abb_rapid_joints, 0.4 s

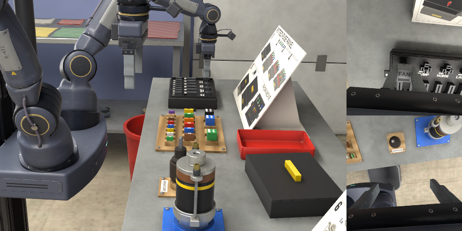R joints -8 -8 -6 88 -21 99 -1, 325 -328 292, 0 0 -100, 0 -100 0, 110. L joints 22 28 -3 75 -18 69 -16, 484 455 76, 0 0 -100, 5 -100 0, 27. Torso joints 452. Base. Camera 477 -1353 596, -6 93 -36, 100 7 2
T_ROB_R: MoveAbsJ [-7.8,-7.6,-5.7,88.4,-21.1,99.3,-1.2], vmax, fine, tool0;
T_ROB_R: g_MoveTo 110.0;
T_ROB_L: MoveAbsJ [22.2,28.3,-2.7,75.1,-18.1,69.3,-16.1], vmax, fine, tool0;
T_ROB_L: g_MoveTo 26.9;
Set_torso [451.5];
Set_base [0.0,0.0,0.0];

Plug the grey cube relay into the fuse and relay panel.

T_ROB_R: MoveAbsJ [-7.8,-7.4,-5.7,88.4,-21.1,99.2,-1.2], vmax, fine, tool0;
T_ROB_L: MoveAbsJ [22.7,29.6,-2.9,76.1,-18.2,66.8,-16.0], vmax, fine, tool0;
T_ROB_L: g_MoveTo 0.0;
Set_base [0.1,0.2,0.0];
